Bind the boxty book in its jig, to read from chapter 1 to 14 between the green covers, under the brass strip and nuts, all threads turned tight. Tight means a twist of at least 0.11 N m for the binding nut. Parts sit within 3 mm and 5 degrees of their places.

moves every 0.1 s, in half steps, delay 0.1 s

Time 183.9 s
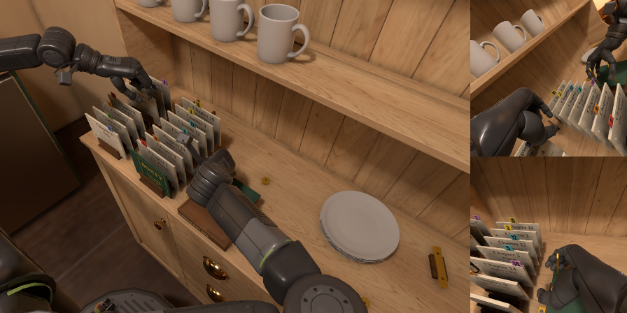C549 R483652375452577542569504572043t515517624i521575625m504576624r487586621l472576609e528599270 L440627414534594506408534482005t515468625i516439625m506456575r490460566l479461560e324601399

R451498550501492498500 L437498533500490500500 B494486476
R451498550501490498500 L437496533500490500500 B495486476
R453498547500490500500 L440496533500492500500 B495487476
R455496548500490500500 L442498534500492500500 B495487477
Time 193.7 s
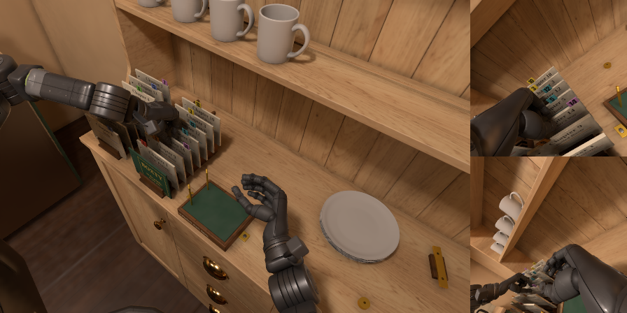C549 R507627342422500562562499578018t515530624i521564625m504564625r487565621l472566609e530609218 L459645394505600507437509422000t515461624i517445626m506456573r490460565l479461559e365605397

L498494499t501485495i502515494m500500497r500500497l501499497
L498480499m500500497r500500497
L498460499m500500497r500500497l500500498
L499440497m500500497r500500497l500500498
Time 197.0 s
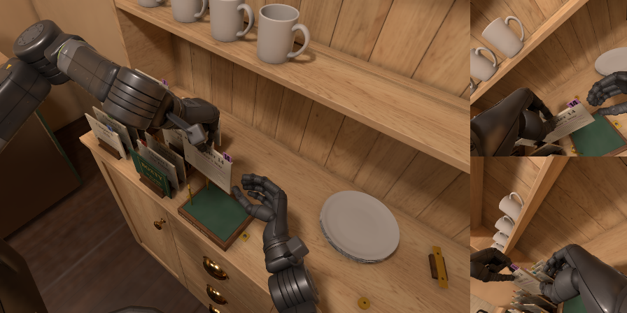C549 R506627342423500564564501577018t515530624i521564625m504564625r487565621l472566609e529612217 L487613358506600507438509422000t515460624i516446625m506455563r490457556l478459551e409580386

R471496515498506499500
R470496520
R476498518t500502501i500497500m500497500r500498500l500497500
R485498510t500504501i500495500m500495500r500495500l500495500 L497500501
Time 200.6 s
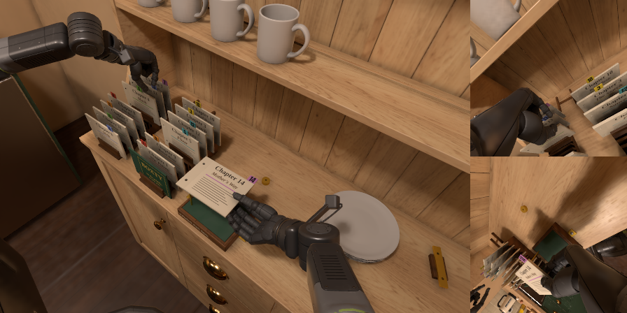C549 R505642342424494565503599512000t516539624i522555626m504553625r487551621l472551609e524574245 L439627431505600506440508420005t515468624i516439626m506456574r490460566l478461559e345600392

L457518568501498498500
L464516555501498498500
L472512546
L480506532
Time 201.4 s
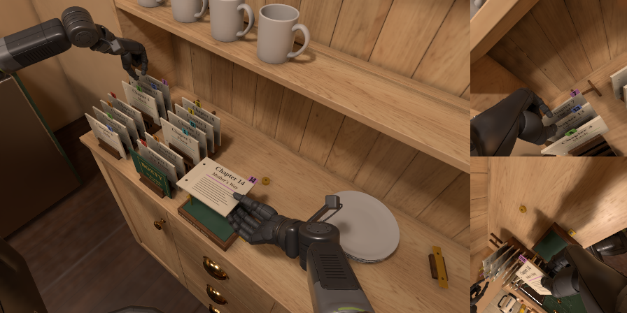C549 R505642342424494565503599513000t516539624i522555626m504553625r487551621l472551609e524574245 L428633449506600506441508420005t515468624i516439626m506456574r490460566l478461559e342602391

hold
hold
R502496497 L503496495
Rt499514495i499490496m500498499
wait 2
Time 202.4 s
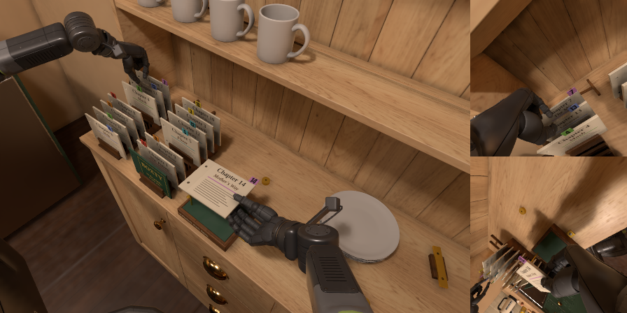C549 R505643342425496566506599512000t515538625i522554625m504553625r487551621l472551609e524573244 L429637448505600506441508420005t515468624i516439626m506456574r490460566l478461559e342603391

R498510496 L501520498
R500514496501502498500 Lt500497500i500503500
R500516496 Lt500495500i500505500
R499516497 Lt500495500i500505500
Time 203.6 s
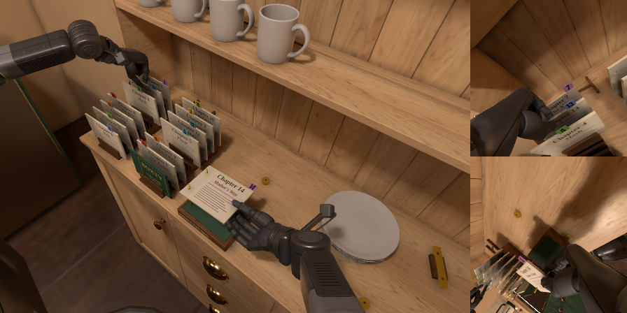C549 R505649342426498567508599512000t515538625i522554625m504553625r487551621l472551609e526577244 L429640448505600506441508420000t515461624i517446625m506456571r490460563l479461557e342603391

R500524496505500498500 Lm500500497r500500497l501500498
R503534495505500498500 Lm500500497l500500498
R502536497505500498500 Lm500500497r500500497l500500498
R502534497505500498500
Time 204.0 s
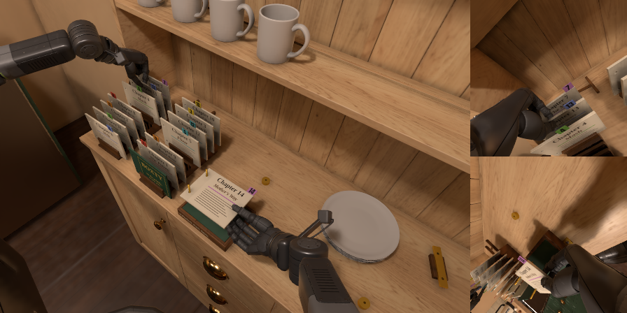C549 R505656342426496567509598515000t515538625i522554625m504553625r487551621l472551609e527583244 L429640448505600506441508420000t515461624i517446625m506456568r490460560l479460554e342603391

R502528497t500511496i499493497m500499500 Lm500500497r500499497l500499498
R502516497t500504499i500498499r500499500
R503504495t500499500i500501500m500501500r500501500l500501500 Lm500500497r500499498l500499498
Rt500499500i500501500m500501500l500502500
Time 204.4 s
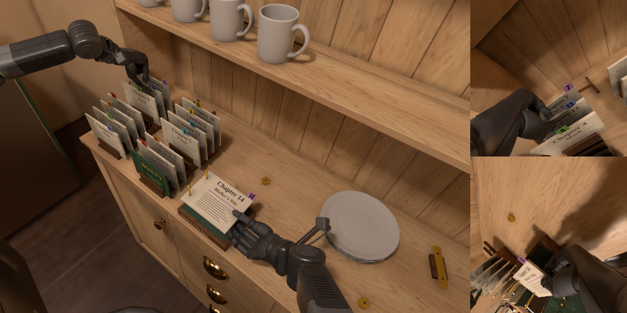C549 R505660342426496567509598517002t516537625i522555626m504554625r487552622l472551609e528587245 L429640448506600506441508420000t515461624i517446625m507456565r490459557l478459552e342603391

R505498491t500498500i500502500m500502500r500502500l500503500
R511502485t500498500i500502500m500503500r500503500l500503500 Lm500499499r500499499l500499499
R519504479504502498500
R526496474508502493500t500494500i500506500m500507500r500510500l500508500
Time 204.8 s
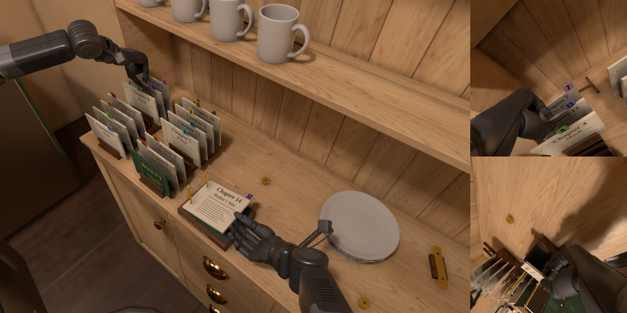C549 R508660339426496568510598517007t515535625i522558626m504557625r487555622l472554609e529588242 L429640448506600506441509420000t515461624i517446625m507455563r490458556l478458551e342603391

R527486472514502487500m500507500l500512500 Lr499499499
R522468478523502479500i499505500r500508500l499510500
R514454483531504474500l500507500
R510448487531504474500
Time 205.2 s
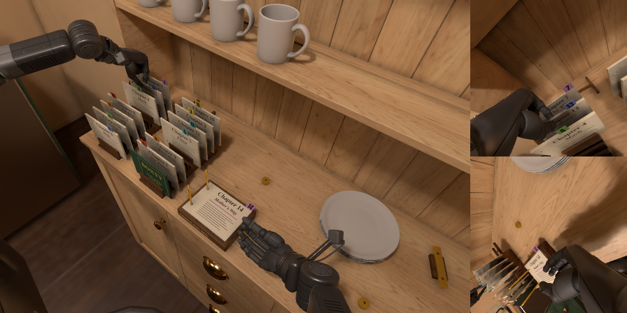C549 R512655335427495568524592532018t515530625i521564626m504564625r487564622l472565609e529588231 L429640448506600506441508420000t515461624i517446625m507455563r490457556l478458551e342603391

R508452491527504476500l501501500e498500455
R506464494522502482500e497496469
R503478495513502489500
R502488497 L499496497
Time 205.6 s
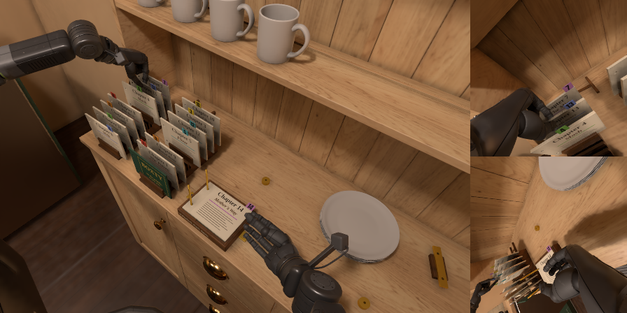C549 R514648334428495569536582544019t516530625i521564626m504564625r487564622l473566609e529588224 L429640448505600506441508420000t515461624i517446625m507455563r490457556l478458551e342604391

hold
hold
hold
R497498498501500498500
R492496502505498496500
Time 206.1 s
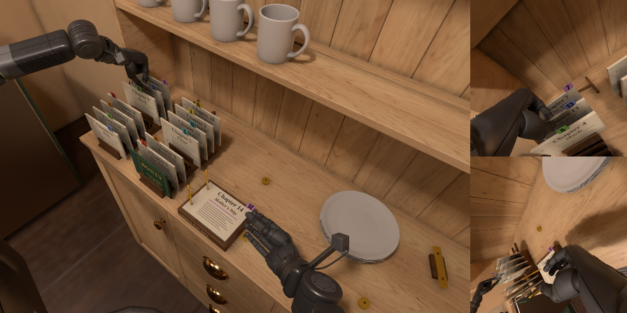C549 R514647334428495569537581545019t516530625i521564626m504564625r487564622l473566609e529588224 L429640448505600507441509420000t515461624i517446625m507455563r490457556l478458551e342604391

R486490508511494493500
R478484515520490489500
R471476518528488484500
R468470521533488478500
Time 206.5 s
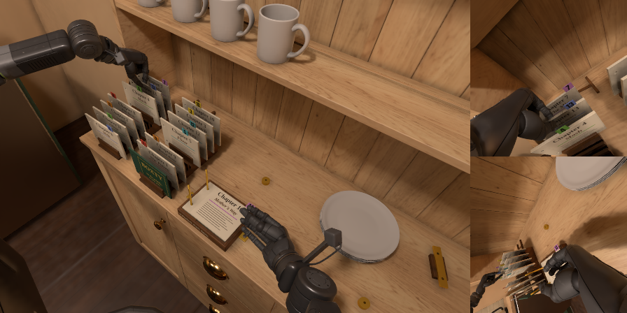C549 R509644337423492563540572557019t516530625i521564626m504564625r487564622l473566609e530594223 L429640448505600507441509420000t515461624i517446625m507455563r490457556l478458551e342604391

R469464522538490473500
R476460518540494470500e502550492
R485458514541498468500e500552488
R492458509542502466500e497556485
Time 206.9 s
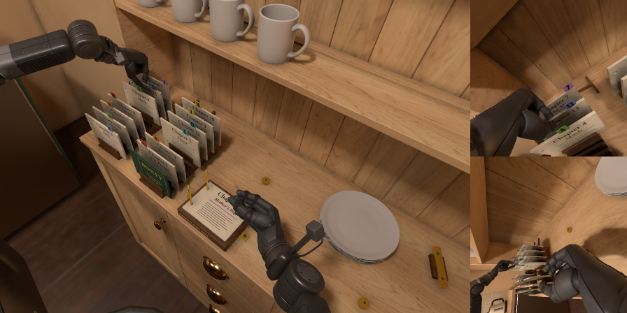C549 R504636342418493557549543576019t516530625i521564626m504564625r487564622l473566609e530605222 L429640448505600506441508420000t515461624i517446625m507455563r490457556l478458551e342604391

R500460504539504467500e495556481
R507464499534508469500e493550480
R511468497528510470500
R512476495521508475500
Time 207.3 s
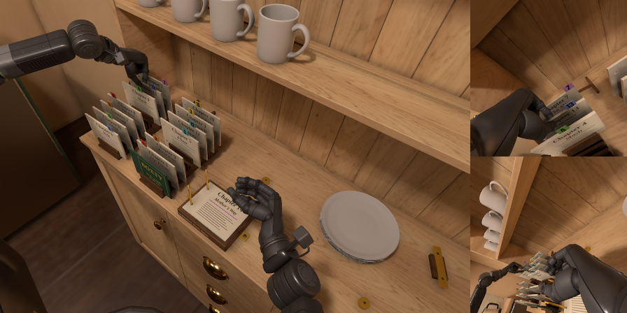C549 R505630343419497559558515580019t516530625i521564626m504564625r487564622l473566609e530613219 L429640448506600507441509420000t515461624i517446625m507455563r490457556l478458551e342603391

R510480494515506481500 Lt503485495i502514495r500499500
R507488495510504490500
hold
hold
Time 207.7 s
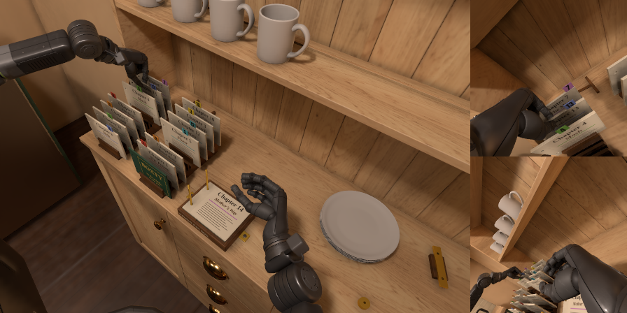C549 R507627342421500562562500579019t516530625i521564626m504564625r487564622l473566609e528618217 L429640448506600507441509420000t515461624i516446626m507455563r490457556l478458551e342603391

R499498497
hold
L499494497
L499480497
L499460497502500501500
L494448490506500497500
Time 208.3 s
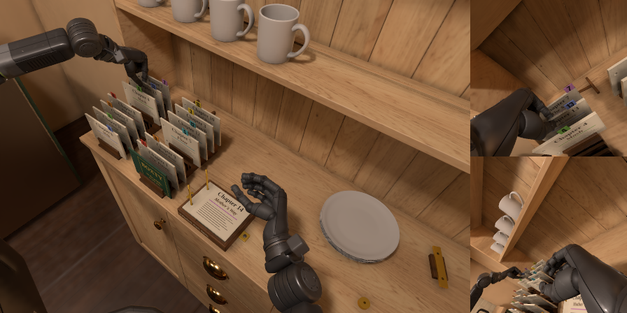C549 R506627342421500562562500579019t516530625i521564626m504564625r487564622l473566609e528618217 L429637448505600507441509420000t515461624i516446626m507455563r490457556l478458551e342603391

L489444480515500490500
L481446473523500483500
L477452468528500479500
L476458466528500479500
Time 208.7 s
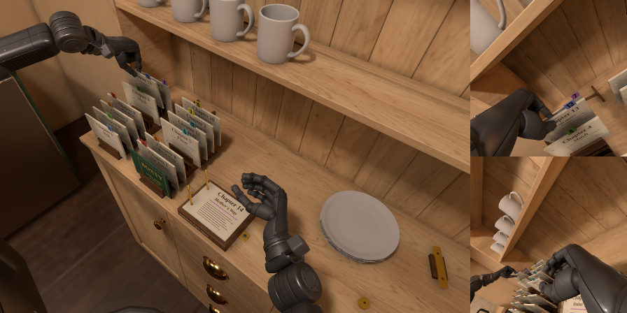C549 R506627342421500562562500579019t516530625i521564626m504564625r487564622l473566609e528618217 L426626444516596521443526422000t515461624i516446626m507455563r490457556l478458551e333603386

L479456465531500478500
L482446467530500480500
L484434468525502480500
R501498498500502500500 L505432459516502488500
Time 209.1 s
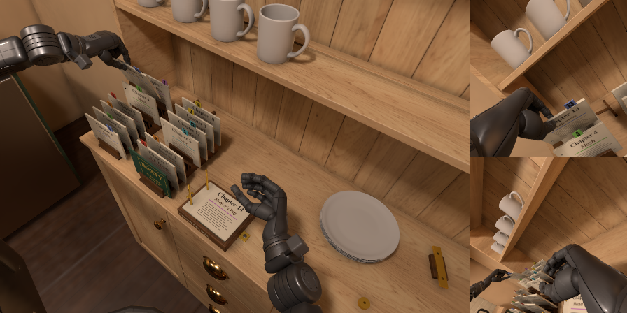C549 R506627342421500562562500579019t516530625i521564626m504564625r487564622l473566609e528618217 L422615439530587540449550430000t515460624i516446626m507455563r490457556l478458551e322603379

L529444445504500498500
L556464430495500504500
L568486421489500507500
Re500502500 L570496418488500509500e571480545
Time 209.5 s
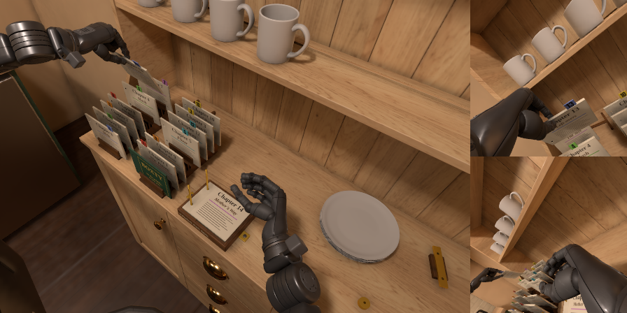C549 R506627342422500563563500578019t516530625i521564626m504564625r487564622l473566609e528618216 L429607427530587540449550430000t515460624i516446626m507455563r490457556l478458551e326602382

L569496415488500509500e578476544
L569496415488500509500e589472541
L571498416487500511500e599472540
L571498416487502511500e604466531
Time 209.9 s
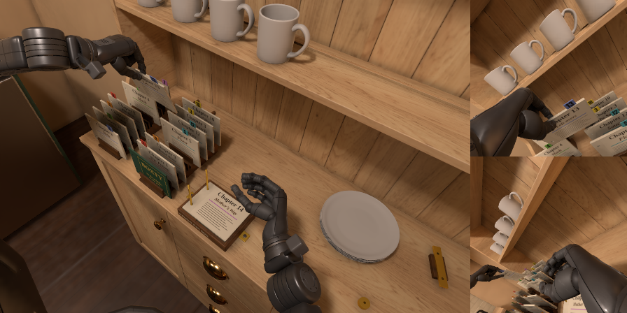C549 R506627342422500563563500578019t516530625i521564626m504564625r487564622l473566609e528619216 L445607408523592531445539426000t515460624i516446626m507455563r490457556l478458551e347597393

L569496415488502509500e606466523
L569498415488500509500e607466517
L568498417488500509500e611464508
L568500417488500509500
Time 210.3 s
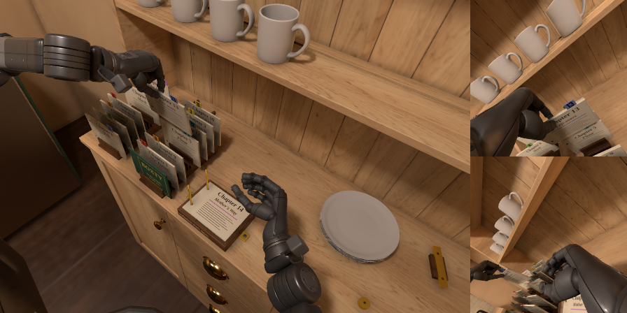C549 R507627342422500563563500578019t516530625i521564626m504564625r487564622l473566609e528619216 L460608390516596523443528423000t515460624i516446626m507455563r490457556l478458551e370589396

L569502415488500509500
L568508417488500509500
L564512419489502507500e603478476
L564516419489502507500e588464470
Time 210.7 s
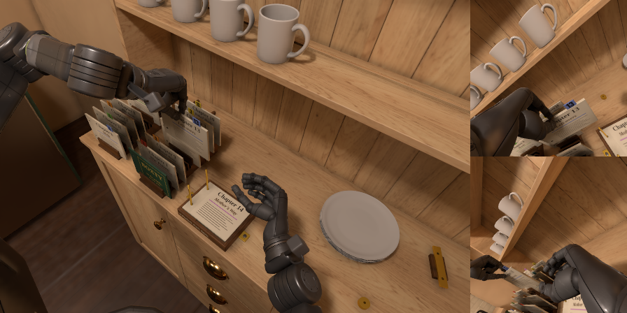C549 R507627342422500563563500578019t516530625i521564626m504564625r487564622l473566609e528619216 L474610373510598515441518421000t515460624i516446626m507455563r490457556l478458551e393584393

L559516423489500507500e581466466
L548516440490500506500e568482469
L534510457494500503500
L516504477
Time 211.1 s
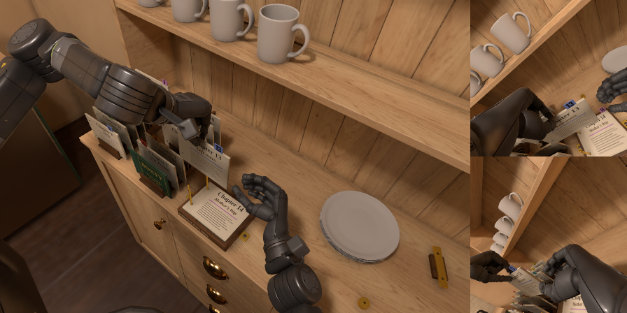C549 R507627342422500563563500578019t516530625i521564626m504564625r487564622l473566609e528619216 L485613360505600508440510420000t515460624i516446626m507455563r490457556l478458551e407579387

L502500492497500501500
hold
hold
hold
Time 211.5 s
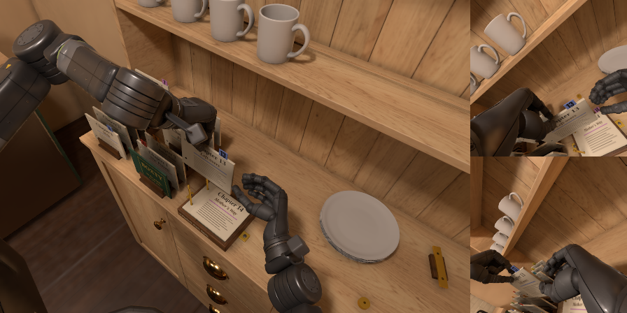C549 R507627342422500563563500578019t516530625i521564626m504564625r487564622l473566609e528619216 L485613359505600507440508420000t515460624i516446626m507455563r490457556l478458551e408580386

hold
L497500501
R496498500 L494500503
hold
hold
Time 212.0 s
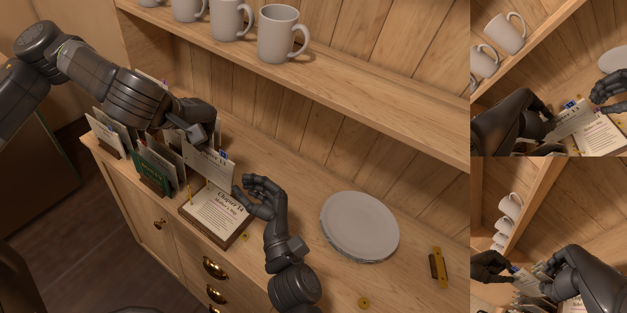C549 R507627342422500563563500578019t516530625i521564626m504564625r487564622l473566609e528619216 L485614359505600507440508420000t515460624i516446626m507455563r490457556l478458551e408580387

R497498501 Lt502486495i503515494
hold
R493500505
R479502513500498504500e502504517
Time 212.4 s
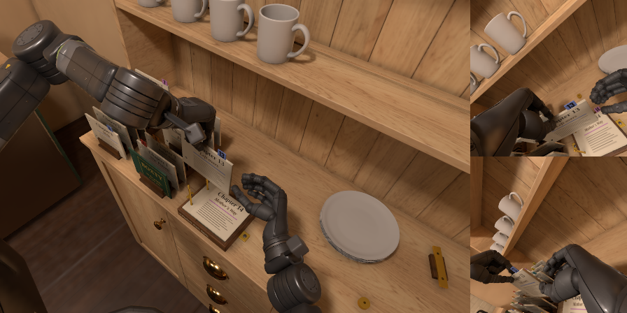C549 R507627342422500563563500578019t516530625i521564626m504564625r487564622l473566609e528619217 L485614359505600507440508420000t515460624i518446626m507455563r490457556l478458551e408580387

R468502521501496507500e503508527
R464504523500496509500e502514529
R470506520501498507500t499502500i500494500m500495500r500495500l500495500e500518521
R482502511 L498498499
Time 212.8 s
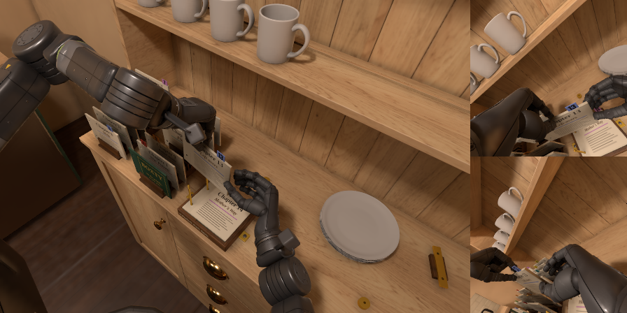C549 R501628346421496561561503579019t516530625i521564626m504564625r487564622l473566609e529622222 L485614359505600507440508420000t515460624i518446626m507455563r490457556l478458551e408580387

R494500503i500494500m500494500r500495500l500495500 L498500499
R498500499i500493500m500494500r500494500l500494500 L498502499
R498502499i500494500m500494500r500495500l500494500 L498502499
R498502499i500493499m500494499r500494500l500494500
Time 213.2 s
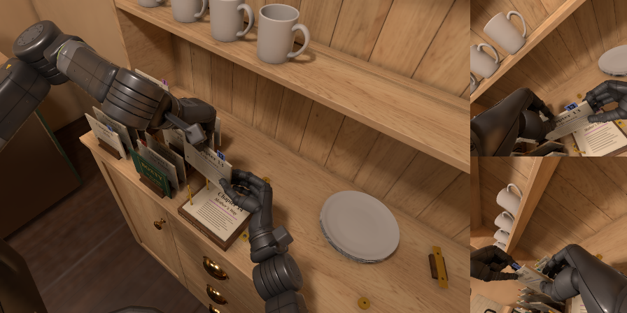C549 R500629347421495561561503579010t515531625i521556626m504556626r487557622l472559610e528623222 L485614359505600507440509420000t515460624i518446626m507455563r490457556l478458551e408580387

R498502499t501504499i500497499m500499499r500495500l500495500 L496502500
R498502499t501509498i500496498m500499499
R498502499t501514496i500495498m500499499r500496500l500497500 L497502501t501492497i500508497
R497502501t501516495i499492497m500497499r500495500l500496500 Lt500499500i500501500
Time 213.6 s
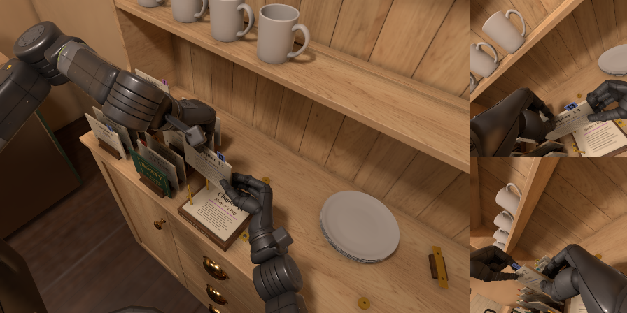C549 R500630347421495561561503579003t515534624i521551625m504553625r487552622l472553610e528623222 L485615359505600507440508420000t516460624i518446626m507455563r490457556l478458551e408581387

R497502501t501514496r501496498 L497502501t500501500i500499500
R498502499i499490496m500497499r501495498 Lt500502500i501499500
R497500498496500502500 L496492500i500499499
R497500498492500507500r501498499 L496470500t500502500i500498500e497478494
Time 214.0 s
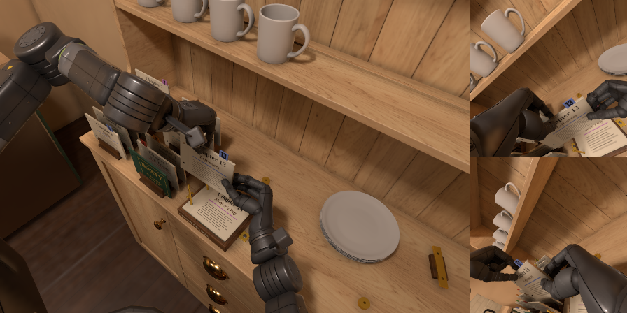C549 R500631347421495561561504579000t515536624i521552625m504552624r487549622l472549610e528623222 L485616359505600507440508420000t515463625i518444626m507455563r490457556l478458551e408581387

R499498497487500511500m500499499r501498499 L481458512t500505500i499494499m500501504r500501502l500501501e474462497
R502500497482500515500 L454466536i499495500m500502507r500502506l501502505e439472514
R500500496476500518500 L438488561m500501507r500501504l500501503e417500529
R499502497472498521500m500499500r500499500 L446516580500502500500i499499500m500500503r500503504l501502505
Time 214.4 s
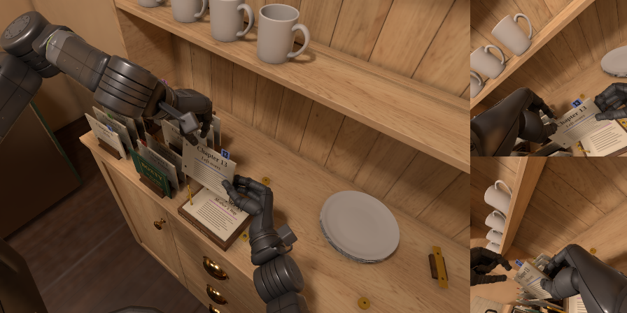C549 R501631346421494561560518578001t516536624i521552625m504551624r488549621l472549610e530615222 L479609364505600507440509420004t515467625i517439626m507457568r490458559l478460554e397576389

R499506497467498525500 L461540588500502500500i499500500m500500502r500502504l501501504
R505508496459498532500 L474554591500502500500m500500502
R504510493454498536500 L480558588
R508512491451500539500 L482558589501502498500m500500502r500500502l500500502
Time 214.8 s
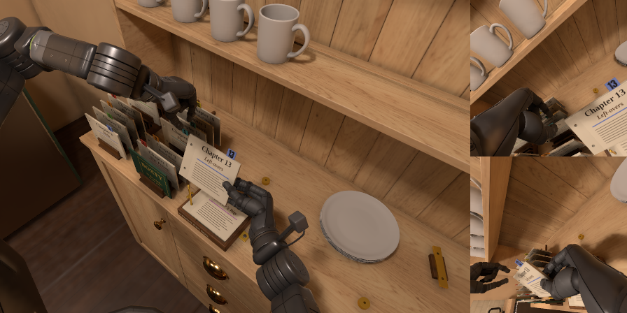C549 R501633346422494562552549570001t516536624i521552625m504551624r488549622l472549610e530593228 L472618382505600507439508421005t515468625i516438626m507457571r490461564l479461558e383586395

R506516490449500538500 L483556587m500500502
R509516489449500538500e466398564 L482554584501502498500m500500502r500499501
R508518491451498539500e478446547 L486544570r500499501
R509520492451500539500e488478533 L489532549500502500500
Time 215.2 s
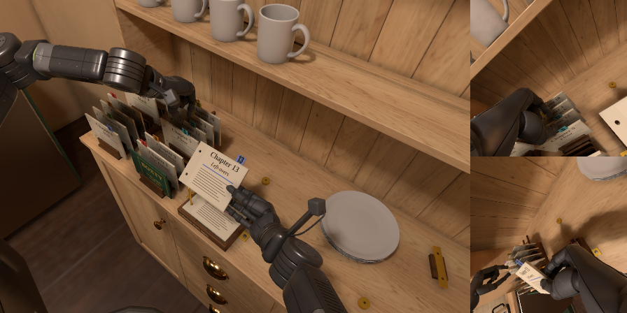C549 R503637344423495564533582546001t516536624i521552625m504551624r488549622l472549610e525573239 L469630401505600507438509422005t515468625i516439626m507457573r490460565l478461560e374594397

R508520491455500534500e495496529 L494516527
R508518491463500529500e499504522
R504514493471500523500e501508519
R500506496481500517500e500506516
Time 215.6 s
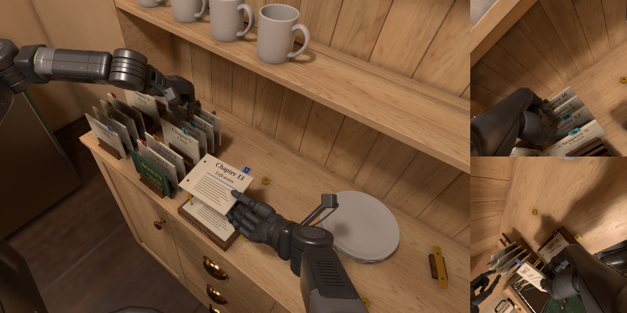C549 R505641343424496565512597519001t516536624i521552625m504551624r488549622l472549610e524573243 L468634406505600507437509423005t515468625i516439626m507457574r490460566l478461560e372596397

R499502497490500510500 L499498497
R499500497495500504500
Rt499514495
hold
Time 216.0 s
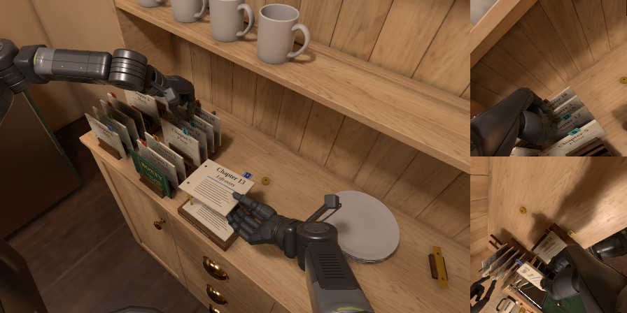C549 R505642342425496566506599512001t516536624i521551625m504551624r488549622l472549610e524573245 L468634406506600507437509422005t515468625i516439626m507457574r490460566l478461560e372596397

hold
hold
hold
R499496497 L500498496
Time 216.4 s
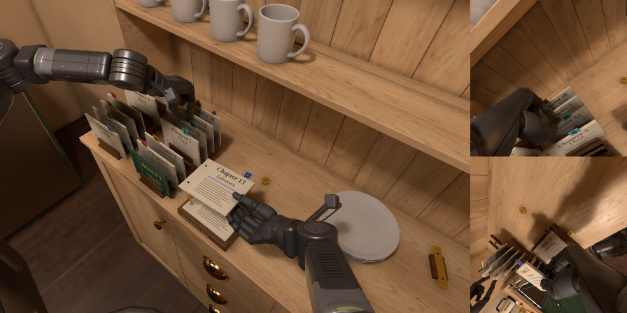C549 R505642342425496566506599512001t515536624i521551625m504551624r488549622l472549610e524573245 L468634406506600507437509422005t515468625i516439626m507457574r490460566l478461560e372596397

hold
hold
hold
R499504497500500504500 L499512497
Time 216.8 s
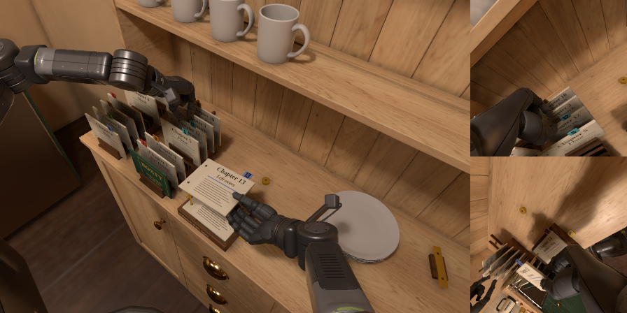C549 R505642342425496566506599512001t515536624i521551625m504551624r488549622l472549610e524573245 L468634406506600507437509422005t515468625i516439626m507457574r490460566l478461560e372596397

R500508496501502510500 L499528497
R500512496500502512500 L499538497
R498510495500502512500 L499534497
R498512496 L498520499
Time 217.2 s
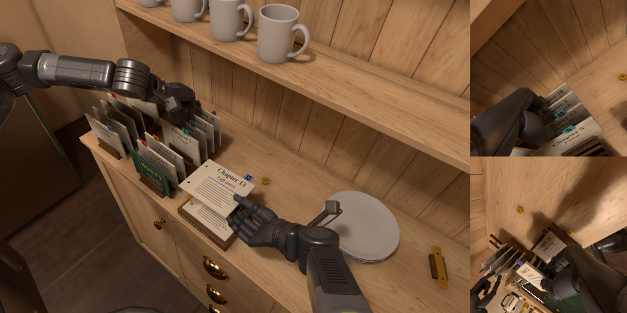C549 R505644342426492566500599512001t515536624i521551625m504551624r488549622l472549610e525576244 L468640405505600507437509423005t515468625i516439626m507457574r490460566l478461560e372598397

R497514498 Lt500497500i500504500
R498516499 Lt500494500i501506500
R498516499 L499498497i501506500
R498516499 Lt500494500i501506500
